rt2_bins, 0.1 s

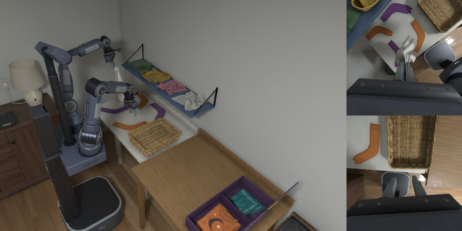R 427 -102 322, 13 0 -99, 18 -98 3, 40. L 482 286 521, 20 0 -98, -68 -72 -14, 2. Base. Camera -292 -1469 1445, 50 63 -60, 80 -60 4

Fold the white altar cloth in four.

0 128 128 128 128 128 128 162 128 128 128 128 128 128 250 128 128 128
